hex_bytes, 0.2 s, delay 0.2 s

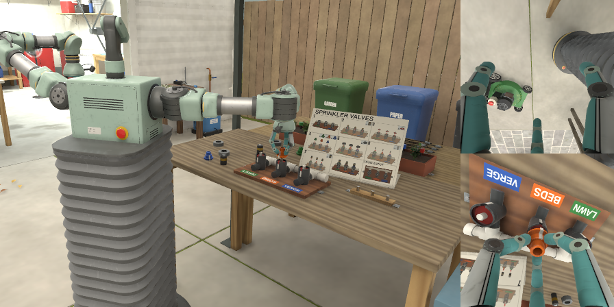R 232 514 1554, -1 100 0, -59 -1 81, 26, tips 0 -20 145, 18 11 146, -19 10 145. L -697 331 1749, 0 100 0, 97 0 -24, 142, tips 0 82 147, 71 -41 147, -71 -41 147. Base. Camera 644, 1 32 95, 100 -2 0

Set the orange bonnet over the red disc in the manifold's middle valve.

7FE80183E800800800EBB800800800800800800800800800800800800800800800000800800800800800800800800800800800800
